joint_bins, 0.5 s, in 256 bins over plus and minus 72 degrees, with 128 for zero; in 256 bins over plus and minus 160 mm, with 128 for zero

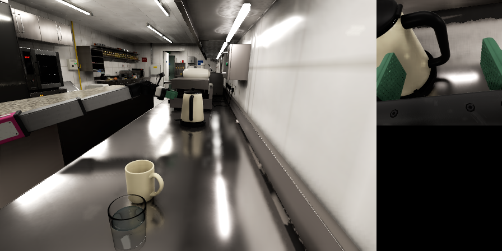R joints 4 103 228 229 -58 -48 54, 1034 -201 208, 69 -69 -23, -69 -72 6, 94. Camera 389 -1144 358, 60 75 -28, 78 -62 2

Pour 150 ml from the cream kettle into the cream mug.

128 128 128 128 128 128 128 254
